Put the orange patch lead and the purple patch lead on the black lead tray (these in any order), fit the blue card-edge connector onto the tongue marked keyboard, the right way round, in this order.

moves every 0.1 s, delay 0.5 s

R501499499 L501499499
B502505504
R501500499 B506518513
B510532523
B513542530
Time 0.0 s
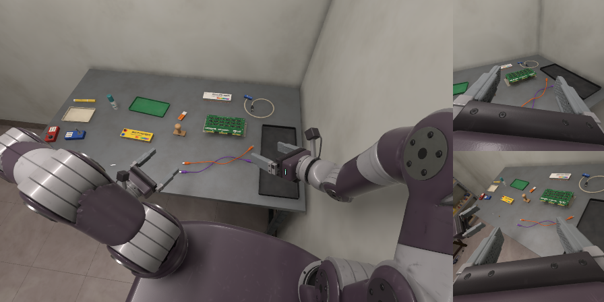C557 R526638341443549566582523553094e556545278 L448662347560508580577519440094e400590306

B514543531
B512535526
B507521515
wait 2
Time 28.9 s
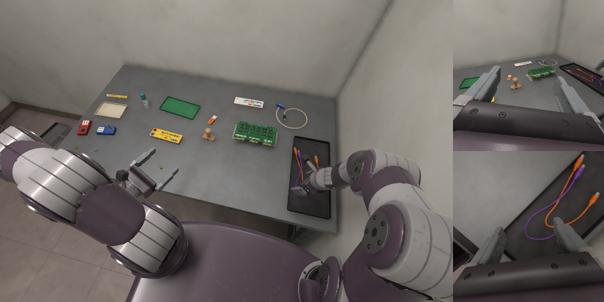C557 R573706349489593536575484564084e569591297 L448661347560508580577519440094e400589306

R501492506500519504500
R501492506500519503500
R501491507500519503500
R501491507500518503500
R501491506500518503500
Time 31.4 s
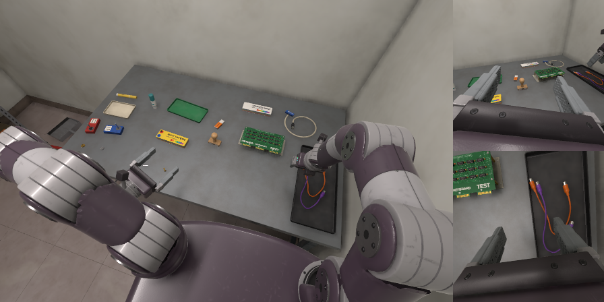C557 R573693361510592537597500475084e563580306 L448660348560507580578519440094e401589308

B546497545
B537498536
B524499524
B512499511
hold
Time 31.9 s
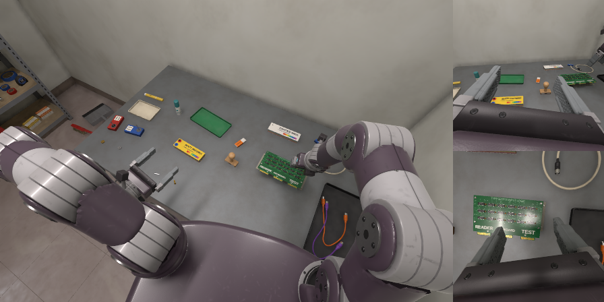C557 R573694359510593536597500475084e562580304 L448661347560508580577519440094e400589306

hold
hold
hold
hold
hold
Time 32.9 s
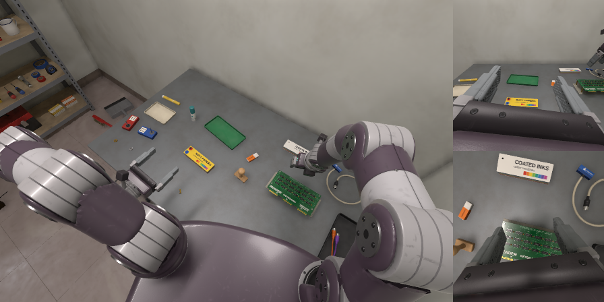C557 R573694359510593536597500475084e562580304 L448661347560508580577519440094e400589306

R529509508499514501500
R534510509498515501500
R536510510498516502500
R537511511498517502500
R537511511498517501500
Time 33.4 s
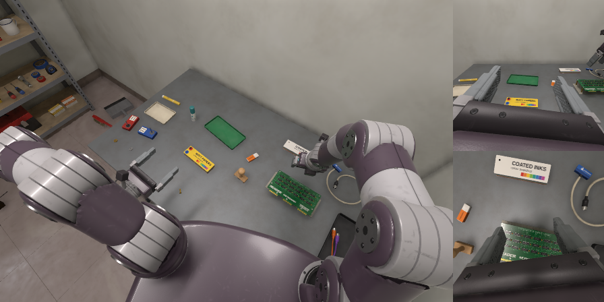C557 R575695360510593536596500472084e563581306 L448661347560508580577519440094e400589306

R536510511499517501500
R537510511499517501500
R537511510498517501500
R536512511498517501500
R534513511499516501500
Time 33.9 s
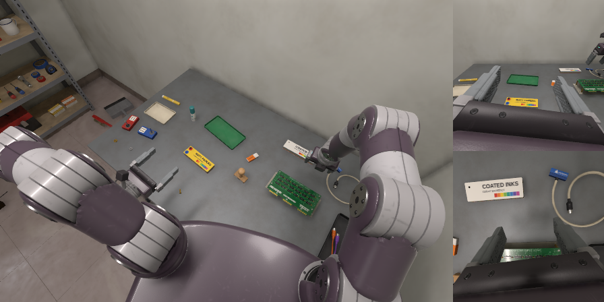C557 R590700365516594529586501449084e574585318 L448661347560508580577519440094e400589306

R531514509499514500500
R523511506499510500500
R514508504500506500500
R507503502500503499500
hold
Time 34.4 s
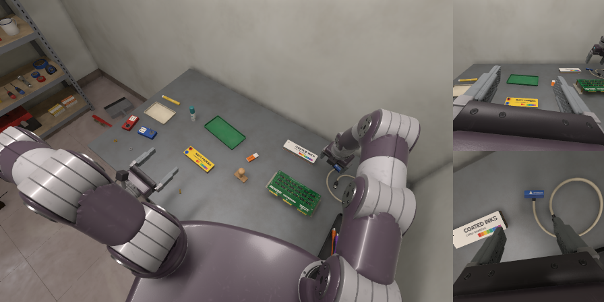C557 R609707371520596519566501425084e584596323 L448661347560508580577519440094e400589306

R500499499
R500500499501500500500
hold
hold
R501503500500500500469
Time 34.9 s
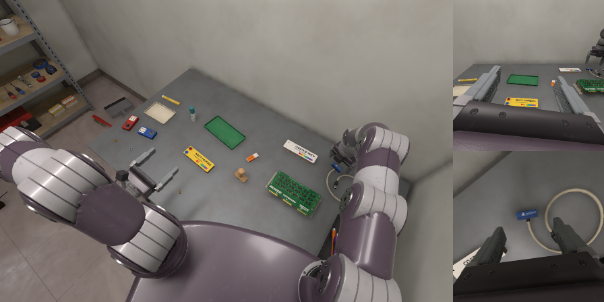C557 R621713375522597513550500414084e587609323 L448661347560508580577519440094e400589306

R503507501500499500500
R505514503
R507520505500499500500
R506523504500499500500
R504522502
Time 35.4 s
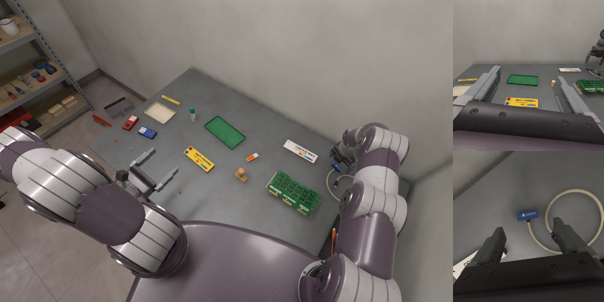C557 R621714375522597513550500413084e587609323 L448661347560508580577519440094e400589306

R502517500
R501511500
R500506500
R500504500
R500503499
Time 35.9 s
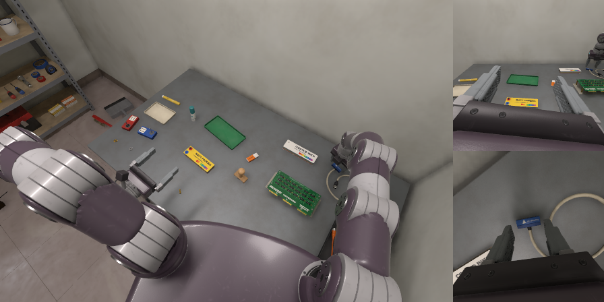C557 R623722377522597513551500414053e588622321 L448661347560508580577519440094e400589306

R500502499
hold
hold
R500500499500500500460
R500500499500500500460
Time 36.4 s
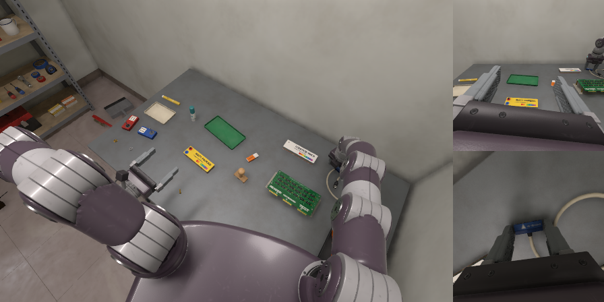C557 R624728377522597513552500414053e587631320 L448661347560508580577519440094e400589306

R500500499500500500490
R500500499500500500490
R500500499500500500490
hold
hold
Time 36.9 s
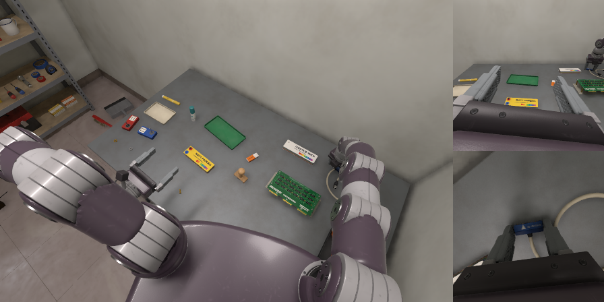C557 R624729378522597513552500414047e587632320 L448661347560508580577519440094e400589306

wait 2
R500494499
R500485499
R500469499500499500500
R500456498
R500447498
R500443498499499501500
R500441498
R499441498
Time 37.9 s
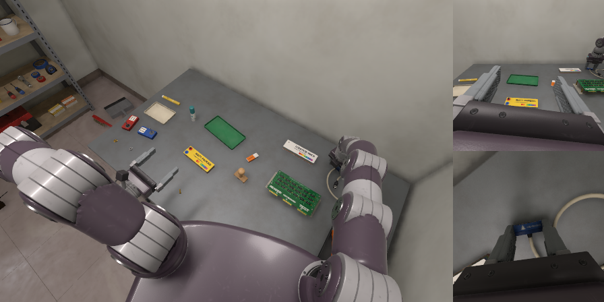C557 R624726377522597513552500414047e587627320 L448661347560508580577519440094e400589306

R495442495499499501500
R489445491499498500500
R478455482499497500500
R467466474499495501500
R459480469499495501500
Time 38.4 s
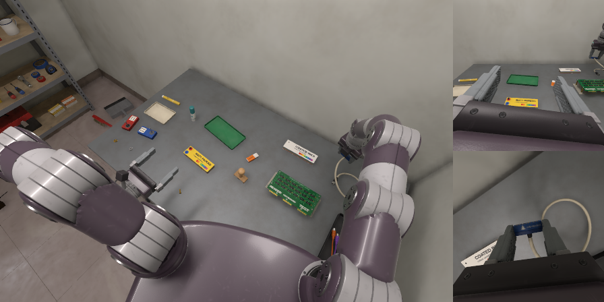C557 R624703377522596514553500415047e588599321 L448661347560507580577519440094e400589306

R455491466499495501500
R454498465499494501500
R454499465499494501500
R453500465499495501500
R453500464499495501500
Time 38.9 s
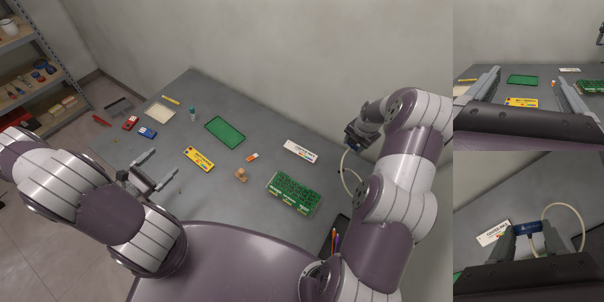C557 R615675371522596516557500418047e582572315 L448661347560508580577519440094e400589306

R453500464499494501500
R453500464499494501500e474489487
R454501463499494501500
R455503464499494501500
R455507464499495501500
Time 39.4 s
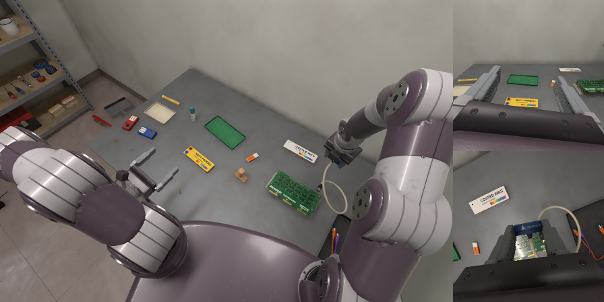C557 R591672353520596517565500424047e570557308 L448661347560508580577519440094e400589306

R457514466499495501500
R466525473500495501500
R477536481500496501500
R488543489
R495547495
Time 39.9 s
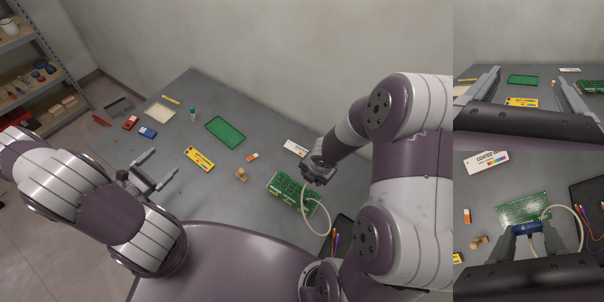C557 R567672335518597519573500431047e555552298 L448661347560508580577519440094e400589306

R499548498500499500500
R500547500
R501545500
R502542501501499501500
R505532506e503531514
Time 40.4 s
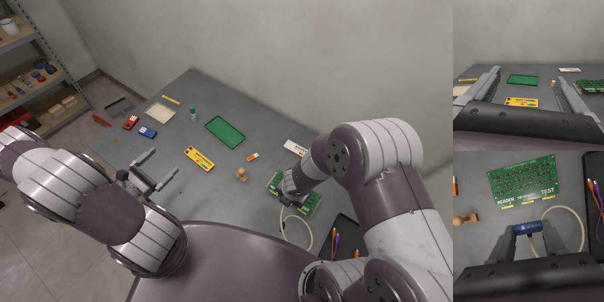C557 R551687323516597519577500436047e546565291 L448660347560508580577519440094e400589307

R509522510
R510512512e506512514
R509506511e505506513
R506502506
hold
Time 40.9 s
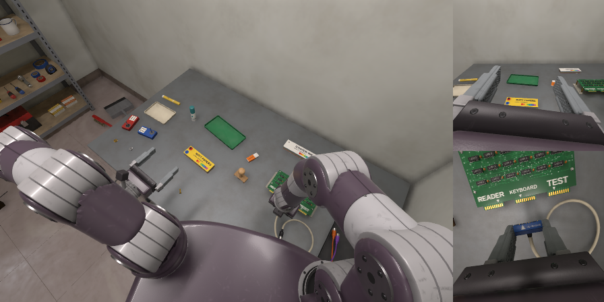C557 R551713323516597518578499437047e545590294 L448660347560508580578519440094e400589306

hold
hold
R504500500501500500500
R506501501
R506501502
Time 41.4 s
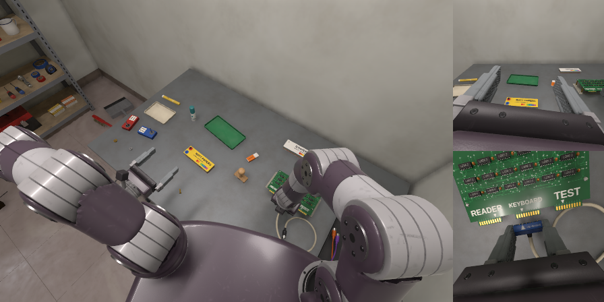C557 R554720328515597519578500438047e548596301 L448660347560508580577519440094e400589306

R505500503e502500505
R504499503e502500506
R504499503e502500504
R505499505e502500503
R507499507501500499500e503501504
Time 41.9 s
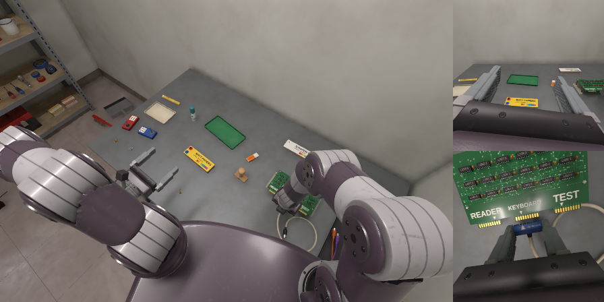C557 R555720328515597520578500438047e549596301 L448660347560508580577519440094e400589306

R508499508e503501504
R508499509e503501504
Re501501503
hold
R504499504
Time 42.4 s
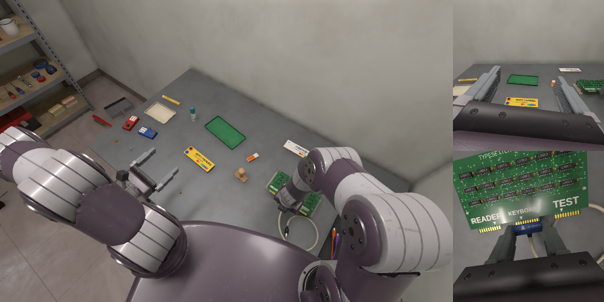C557 R558720330515597519578500438047e551597303 L448661347560507580577519440094e401590306

R502499501
R500499499
R499499497
R499499496
hold
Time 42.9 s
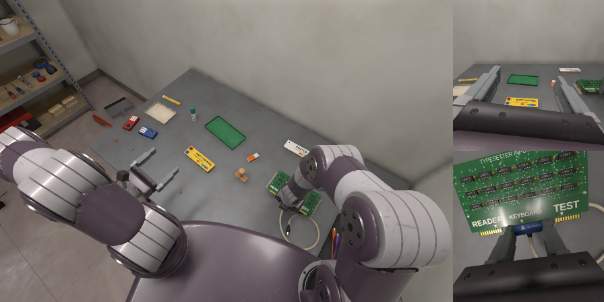C557 R559721331515597519578500438047e552597305 L448661347560507580577519440094e401590307

hold
hold
R500499498
R501499499499500501511
hold
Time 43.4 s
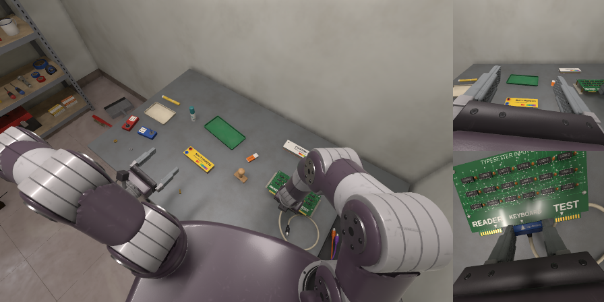C557 R558721330516597520578500438047e550597302 L448661347560508580577519440094e400590306

hold
hold
R501499499
R500494498
R498487496
R497479494502500499500
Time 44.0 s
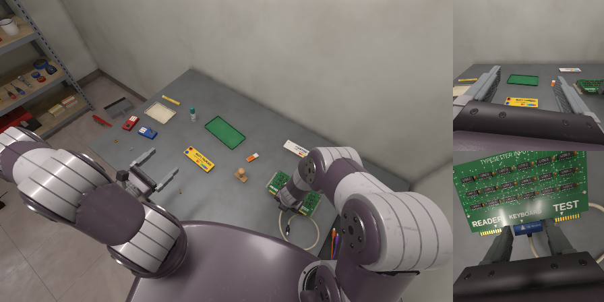C557 R558721331516597520578500438058e550597303 L448661347560508580577519440094e400590306

R496473493503500497500
R494464490506500495500
R493456489510499492500
R493455488511499491500
R493459489510499492500
R495470493507499494500
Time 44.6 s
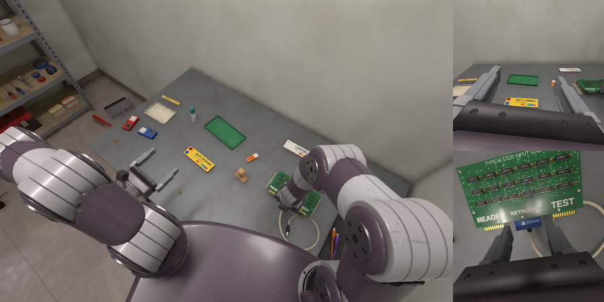C557 R557715329516596521578500438058e549592300 L448661347560508580577519440094e400590306

R498481496504499496500
R500491498
hold
hold
hold
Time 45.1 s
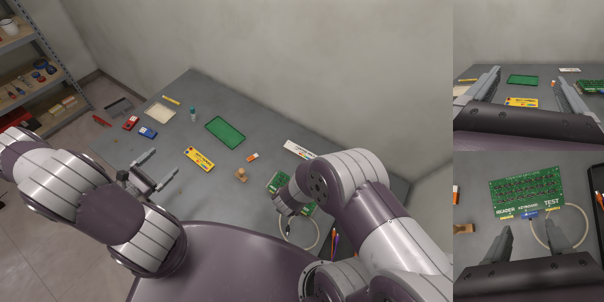C557 R553693324527589537579501439058e542575286 L448661347560507580577519440094e400590307

hold
hold
R502500499
Re494498516
R501500500
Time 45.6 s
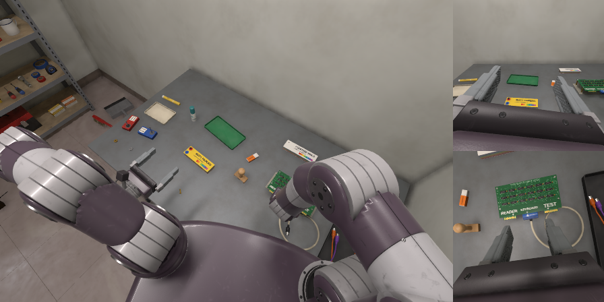C557 R552688323530587540580500440058e541572283 L448661347560508580577519440094e400590306

hold
hold
hold
hold
hold
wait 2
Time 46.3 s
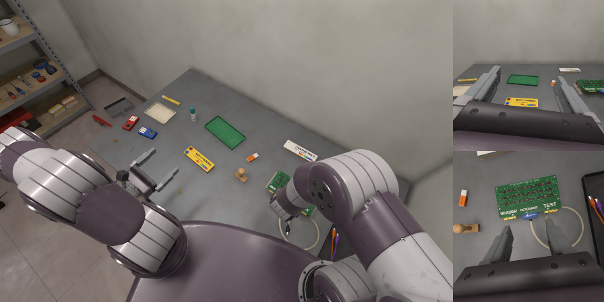C557 R552689323530587540580500440058e541572283 L448661347560508580577519440094e400590306

hold
hold
hold
hold
hold
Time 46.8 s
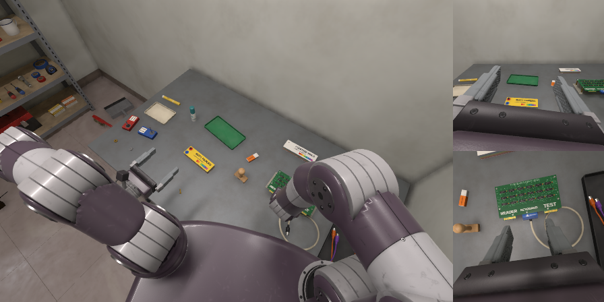C557 R552689323530587540580500440058e541572283 L448661347560508580577519440094e400590306

hold
hold
hold
hold
hold
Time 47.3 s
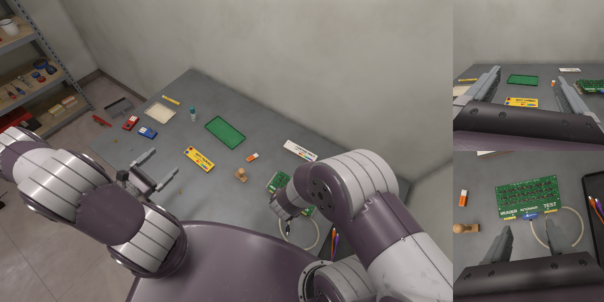C557 R552689323530587540580500440058e541572283 L448661347560508580577519440094e400590306

done
